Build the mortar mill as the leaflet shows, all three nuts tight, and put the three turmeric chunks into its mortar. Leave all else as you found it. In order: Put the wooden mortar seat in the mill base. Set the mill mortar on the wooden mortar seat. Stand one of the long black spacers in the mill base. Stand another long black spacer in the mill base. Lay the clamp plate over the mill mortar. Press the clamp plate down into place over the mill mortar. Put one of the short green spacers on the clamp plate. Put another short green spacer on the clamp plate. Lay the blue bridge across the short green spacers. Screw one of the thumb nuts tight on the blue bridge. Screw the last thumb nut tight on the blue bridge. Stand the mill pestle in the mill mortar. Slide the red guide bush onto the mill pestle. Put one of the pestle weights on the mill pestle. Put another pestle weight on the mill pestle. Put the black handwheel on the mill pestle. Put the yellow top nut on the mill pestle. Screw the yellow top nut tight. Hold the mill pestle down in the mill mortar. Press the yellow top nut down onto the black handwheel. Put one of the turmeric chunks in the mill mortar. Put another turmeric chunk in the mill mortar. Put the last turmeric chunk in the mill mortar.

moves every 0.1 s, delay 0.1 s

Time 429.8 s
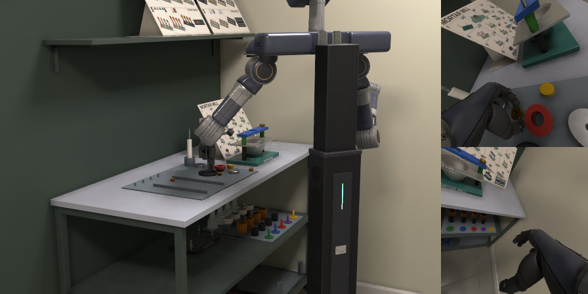C512 R652631939500600500461500592084t515497624i523596625m507596625r490540566l478539560e651623855 L487663905500600500504500400030t515477624i523433626m506432626r490459566l479461560e490605802

Lt500496500i500506500m500506500
Lt500496500i500507500m500506500
Lt500495499i500503499m500502499
Lt501486497i499506498m500505497r500500498l500500498
Lt502478493i498508496m499509495r500500497l501500497
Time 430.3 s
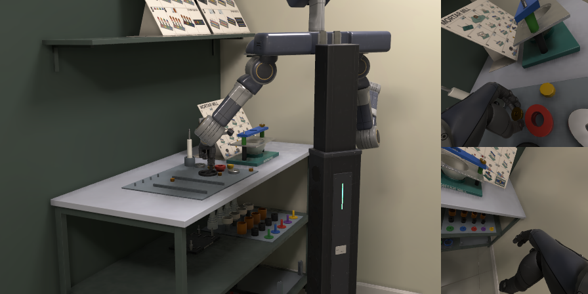C512 R652631939500600500461500592084t515497624i523596625m507596625r490540566l478539560e651623855 L487663905500600500504500400023t515476625i524438626m507436626r490459566l479461560e490605802

Lt502478493i498510496
Lt501478493i498512496m499512495r500500497l501499497
L501497499r500500497
L501486499500499501500l500500498
L503475501500498501500r500500497l500500498
